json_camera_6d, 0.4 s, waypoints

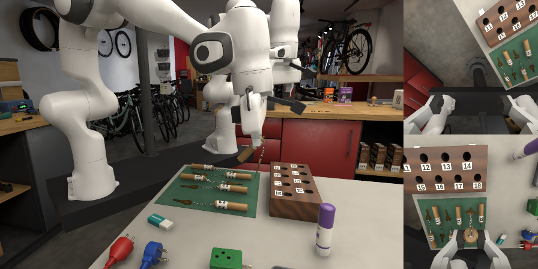R 131 10 553, 14 97 22, -31 25 -92, 17. L 255 -131 766, 2 97 26, -76 18 -62, 80. Camera 326, -2 -97 -26
{"right": {"position": [0.131, 0.010, 0.553], "rotation": [0.942, -0.058, -0.330, -0.306, 0.247, -0.919], "gripper": 0.017}, "left": {"position": [0.255, -0.131, 0.766], "rotation": [0.645, 0.183, -0.742, -0.764, 0.179, -0.620], "gripper": 0.080}}

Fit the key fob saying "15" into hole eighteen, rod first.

{"right": {"position": [0.178, 0.024, 0.527], "rotation": [0.777, -0.454, -0.436, -0.362, 0.246, -0.899], "gripper": 0.000}, "left": {"position": [0.255, -0.131, 0.766], "rotation": [0.645, 0.183, -0.742, -0.764, 0.180, -0.620], "gripper": 0.080}}
